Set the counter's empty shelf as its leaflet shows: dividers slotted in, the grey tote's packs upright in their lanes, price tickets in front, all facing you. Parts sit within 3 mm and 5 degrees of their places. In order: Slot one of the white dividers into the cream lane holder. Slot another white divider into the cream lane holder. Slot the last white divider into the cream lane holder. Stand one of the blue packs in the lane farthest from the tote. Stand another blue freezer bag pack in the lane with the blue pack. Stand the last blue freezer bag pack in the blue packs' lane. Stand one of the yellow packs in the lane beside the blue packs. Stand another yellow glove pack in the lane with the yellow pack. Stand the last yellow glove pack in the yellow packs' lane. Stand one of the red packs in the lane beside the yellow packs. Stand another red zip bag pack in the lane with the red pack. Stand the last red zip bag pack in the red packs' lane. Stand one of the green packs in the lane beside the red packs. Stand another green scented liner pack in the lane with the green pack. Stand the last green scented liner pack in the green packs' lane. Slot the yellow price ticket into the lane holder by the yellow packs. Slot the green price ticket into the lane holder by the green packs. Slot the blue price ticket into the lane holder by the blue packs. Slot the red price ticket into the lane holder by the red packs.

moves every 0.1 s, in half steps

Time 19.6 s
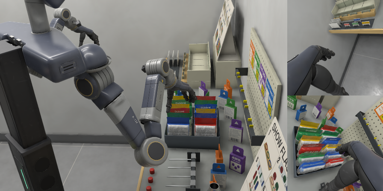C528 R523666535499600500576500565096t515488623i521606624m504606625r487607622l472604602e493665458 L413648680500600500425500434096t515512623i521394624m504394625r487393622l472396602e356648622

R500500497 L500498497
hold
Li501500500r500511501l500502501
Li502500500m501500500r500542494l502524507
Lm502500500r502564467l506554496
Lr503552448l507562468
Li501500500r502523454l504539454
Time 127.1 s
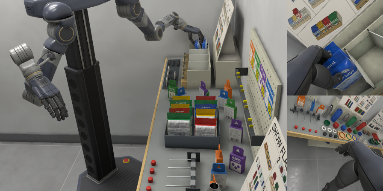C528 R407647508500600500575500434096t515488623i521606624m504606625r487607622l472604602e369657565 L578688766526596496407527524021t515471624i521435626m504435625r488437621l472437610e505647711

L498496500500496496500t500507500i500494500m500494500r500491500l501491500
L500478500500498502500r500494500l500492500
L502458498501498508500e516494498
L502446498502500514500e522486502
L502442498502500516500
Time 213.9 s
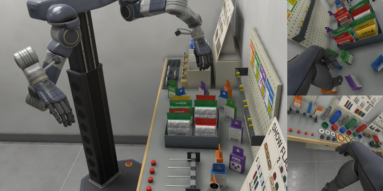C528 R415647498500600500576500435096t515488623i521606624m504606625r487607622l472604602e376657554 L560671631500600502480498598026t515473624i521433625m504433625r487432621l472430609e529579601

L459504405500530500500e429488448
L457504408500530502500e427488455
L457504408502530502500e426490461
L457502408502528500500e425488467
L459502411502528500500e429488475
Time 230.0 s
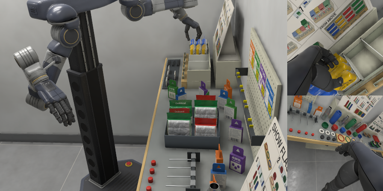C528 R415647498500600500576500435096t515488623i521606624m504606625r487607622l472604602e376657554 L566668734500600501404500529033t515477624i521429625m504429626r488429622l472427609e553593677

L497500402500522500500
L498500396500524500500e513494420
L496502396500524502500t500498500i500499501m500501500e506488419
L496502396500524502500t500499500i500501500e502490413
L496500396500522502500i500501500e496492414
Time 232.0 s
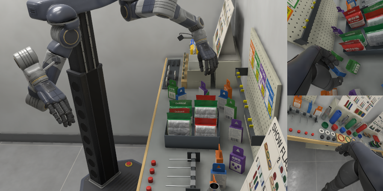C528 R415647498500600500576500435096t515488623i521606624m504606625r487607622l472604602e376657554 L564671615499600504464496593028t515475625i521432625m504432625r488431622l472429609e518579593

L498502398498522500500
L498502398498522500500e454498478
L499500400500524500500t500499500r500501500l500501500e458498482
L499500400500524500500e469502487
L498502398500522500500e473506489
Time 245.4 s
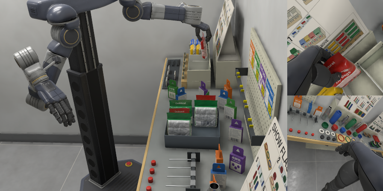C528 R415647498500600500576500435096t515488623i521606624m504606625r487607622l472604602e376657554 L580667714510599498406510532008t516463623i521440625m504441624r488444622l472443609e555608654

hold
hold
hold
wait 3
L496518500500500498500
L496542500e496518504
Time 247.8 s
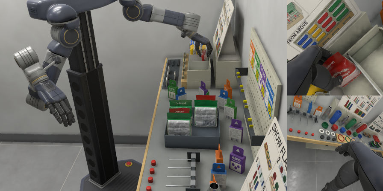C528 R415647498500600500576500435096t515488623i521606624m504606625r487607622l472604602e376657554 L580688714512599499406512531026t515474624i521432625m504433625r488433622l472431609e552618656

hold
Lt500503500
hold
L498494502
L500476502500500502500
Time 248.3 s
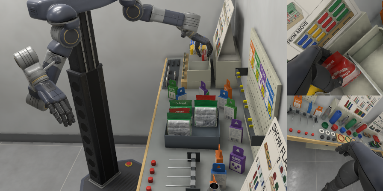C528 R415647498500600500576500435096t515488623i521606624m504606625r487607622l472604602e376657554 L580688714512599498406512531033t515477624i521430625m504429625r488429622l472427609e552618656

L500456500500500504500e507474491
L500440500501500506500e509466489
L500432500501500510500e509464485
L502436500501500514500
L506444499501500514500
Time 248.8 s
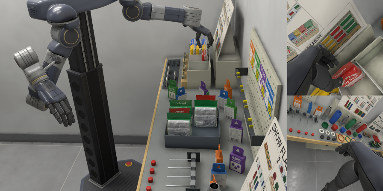C528 R415647498500600500576500435096t515488623i521606624m504606625r487607622l472604602e376657554 L581672714504600500405504531033t515477624i521430625m504429625r488429622l472427609e554610653

L504466500
L500490500500500502500
hold
L498500502
hold
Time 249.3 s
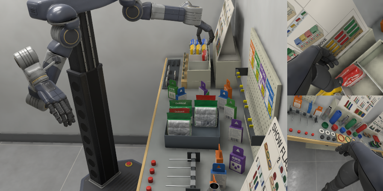C528 R415647498500600500576500435096t515488623i521606624m504606625r487607622l472604602e376657554 L581668714500600500405500531033t515477624i521430625m504429625r488429622l472427609e554608652

hold
hold
hold
L491500473500492500500m500501500
L487500443500482500500t500499500m500499500r500501500l500501500e493490422
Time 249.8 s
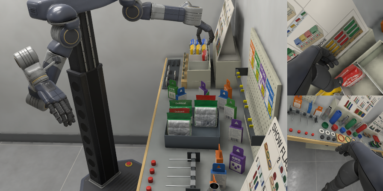C528 R415647498500600500576500435096t515488623i521606624m504606625r487607622l472604602e376657554 L581668712500600500404500529033t515477624i521430625m504429625r488429622l472427609e554608649

L484500415500474500500t501495499i500502500m500501500e482486395
L480500399500470500500t500498500m500502500r500502500e466488375
L478500396500470500500t501497500m500501500l500501500e449488366
L478502396500470500500t500501500m500502500l500501500e433480368
L476502398500468500500t500498500i500501500m499500500l500501500e418470373
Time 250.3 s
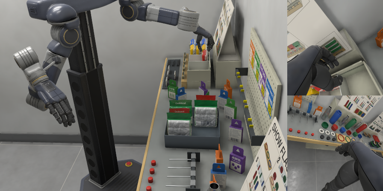C528 R415647498500600500576500435096t515488623i521606624m504606625r487607622l472604602e376657555 L576669685501600501400501502028t515474624i521432625m504430625r488431622l472428609e543604615

L476502398500468500500t500500501m500502500r500501500l500501500e400466381
L474502396498470502500t500497500i500501500m499500500l500501500e387458392
L472502396498470502500t500501500m500502500l500501500e377446409
L468502401500470500500l500501500e371436428
L467502409502472500500t500501500
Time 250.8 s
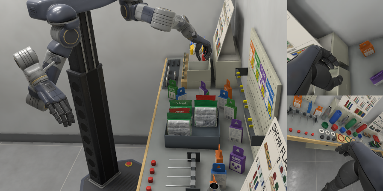C528 R415647498500600500576500435096t515488623i521606624m504606625r487607622l472604602e376657554 L569669659500600500403500474026t515473624i521433625m504432625r488432622l472430609e511591588

L479502446500482500500e419472473
L495500484e458526484
Le475558490
Le475564492
Le474568496
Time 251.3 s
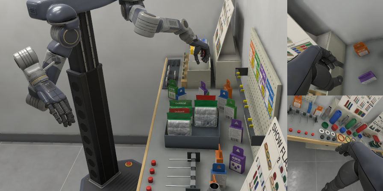C528 R415647498500600500576500435096t515488623i521606624m504606625r487607622l472604602e376657554 L566670649500600500407500464026t515473624i521433625m504433625r488432622l472430609e496596583

Le472572501
Le472572505
L496500496500498500500r500501500e465566507
L482502461500488502500e425518495
L465504423500476502500e392456488
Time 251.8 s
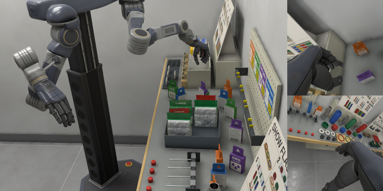C528 R415647498500600500576500435096t515488623i521606624m504606625r487607622l472604602e376657554 L564670645500600501408500460026t515473624i521433625m504433625r488432622l472430609e484611583

L455502408500470500500e391422492
L453500410500472498500e406438507
L454502412498472500500e407480517
L450504412498470500500e412510526
L448504415500470500500e424522529
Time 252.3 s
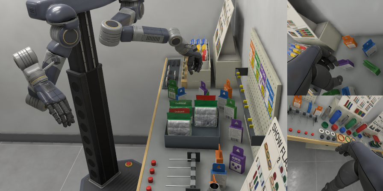C528 R414647497500600500576500435096t515488623i521606624m504606625r487607622l472604602e376657555 L551671619500600500423500437026t515473624i521433625m504433625r488433622l472430609e456601586

L446502413500470500500e444518525
L446502413500470500500e462514520
L445502411500470502500e479508512
L445502411498468502500e492502505
L446504413498468502500e500502500
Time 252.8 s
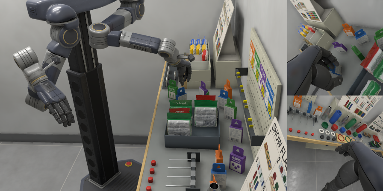C528 R414647497500600500576500435096t515488623i521606624m504606625r487607622l472604602e376657554 L535671593501600501444501417026t515473624i521433625m504433625r488433622l472430609e445605591

L446504413498470502500e513498493
L445504411498470502500e523484486
L445504411498470502500e534484481
L448502413498470502500e540488480
L457502428498474502500e540492482
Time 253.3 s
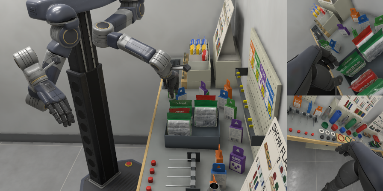C528 R414647497500600500576500435096t515488623i521606624m504606625r487607622l472604602e376657555 L520672567501600501469501405026t515473624i521433625m504433625r488433622l472430609e451602588

L467502447498480502500e537498484
L481500470498488502500
L493500493
hold
hold
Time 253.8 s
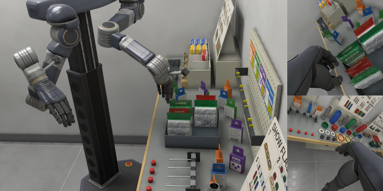C528 R414647498500600500576500435096t515488623i521606624m504606625r487607622l472604602e376657555 L515672560500600501478501402026t515473624i521433625m504433625r488433622l472430609e455602586

hold
hold
hold
L502500504
hold
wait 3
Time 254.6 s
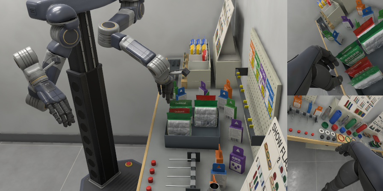C528 R414647498500600500576500435096t515488623i521606624m504606625r487607622l472604602e376657555 L516673560500600501478501402026t515473624i521433625m504433625r488433622l472430609e456602586

Le500526502
Le497548508
Le499552510
Le503550510
Le507548509
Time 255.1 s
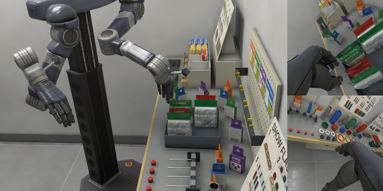C528 R414647498500600500576500435096t515488623i521606624m504606625r487607622l472604602e376657554 L516673560500600501478501402026t515473624i521433625m504433625r488433622l472430609e455613588

Le509546511
Le513548513
L500500504e515540511
Le509518505
hold
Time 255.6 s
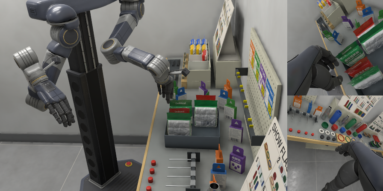C528 R414647498500600500576500435096t515488623i521606624m504606625r487607622l472604602e376657554 L516673560500600501478501402026t515473624i521433625m504433625r488433622l472430609e458624591

hold
L519510506498500500500e509494493
L539522508496500500500e519492490
L549532509494500503500e527500491
L549538511494500503500e532510495
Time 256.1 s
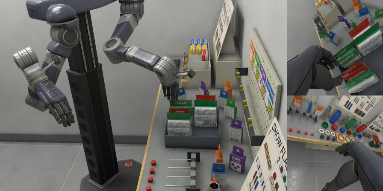C528 R414647498500600500576500435096t515488623i521606624m504606625r487607622l472604602e376657554 L523677561499600498478498402026t515473624i521433625m504433625r488433622l472430609e461623590

L535548509496500500500e526518502
L517556506e520520504
L504554504
L500550502
L500544502
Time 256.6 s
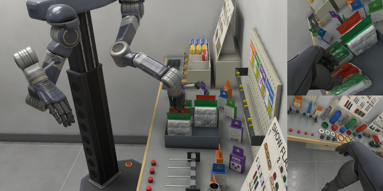C528 R414647498500600500576500435096t515488623i521606624m504606625r487607622l472604602e376657554 L528692561499600497478497402026t515473624i521433625m504433625r488433622l472430609e467628591

L498538504
L500534504
L500530504
L498518502
Lt500499500r500502500l500503500
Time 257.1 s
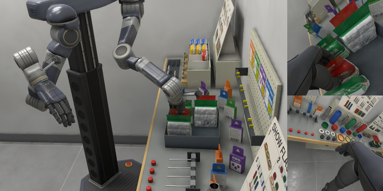C528 R414647498500600500576500435096t515488623i521606624m504606625r487607622l472604602e376657554 L528701561499600497478496402027t515474624i521432625m504433625r488433622l472430609e470632592

Lt500494499i500502500m500501500r500505500l500505500
Lt501490498i500505499m500502500
Lt501488497m500503499l500503500
L500496504i499506498r500502499l500502500
L501480506t500492498m500503499r500502499l500502500
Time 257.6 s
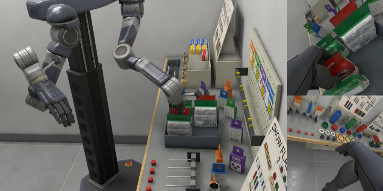C528 R414647498500600500576500435096t515488623i521606624m504606625r487607622l472604602e376657554 L528701562499600497478496402018t516468623i521434625m504434625r488437622l472435609e469632592

L501460506e485484493
L501442506e483478492
L501430506e483476492
L501420506i500505500r500502500e483472492
L501410506t500493499e487468489
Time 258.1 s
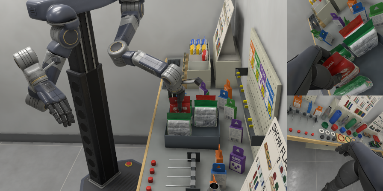C528 R414647498500600500576500435096t515488623i521606624m504606625r487607622l472604602e376657554 L528687562499600496478496402017t515467623i520435624m504435624r487437622l472437609e464626590

L500402504t501493498l500501500e487454485
L500404502t501492498i500505499m500503500r500502500l500502500e486434479
L498422502r500503500e488432481
L498444504t500492498e493444487
L500470504i500505498m500503499l500501500
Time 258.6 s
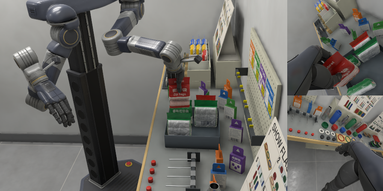C528 R414647498500600500576500435096t515488623i521606624m504606625r487607622l472604602e376657554 L528663562499600496478496402015t516466623i521437625m504437625r487439622l472439609e460611586

L500490504i500506498
Lt500492498r500502499
Li500505499
Ll500501500
hold
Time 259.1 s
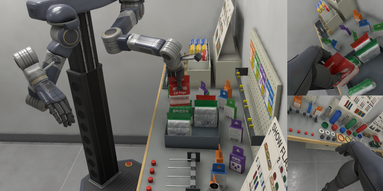C528 R415647498500600500576500435096t515488623i521606624m504606625r487607622l472604602e376657554 L528661563499600497478496402013t516465624i521438625m504438625r487440622l472439609e460610586

Li500505499m501503500r500502500
hold
L508496517500504500500t500492498
L518492540500512500500t500491498i500506499m500503499r501502499l500501500
L528490566500520500500
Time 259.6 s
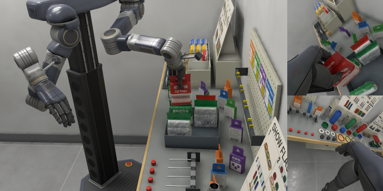C528 R414647497500600500576500435096t515488623i521606624m504606625r487607622l472604602e376657554 L530660566499600497474496403012t516465624i521438625m504439625r487441622l472440609e459611586

L538488585502526500500r500503500l500502500e471518515
L543486594504530498500t500490497i500506498m500503499r500503500e475518514
L543486594502532498500m500504499e481522514
L543488594502532500500i500506498e489518509
L543486594504530498500m500503499e497514506
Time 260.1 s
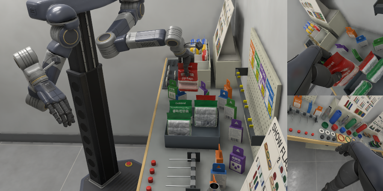C528 R414647498500600500576500435096t515488623i521606624m504606625r487607622l472604602e376657554 L541657591498600498448498415010t516465624i521440625m504440625r487443622l472442609e453616590

L543486596504530498500e502514504
L543488596502530498500e512510499
L543488596502530498500l500501500e521502492
L543486594504530498500t500490497e531496487
L543486594504530498500e544490482
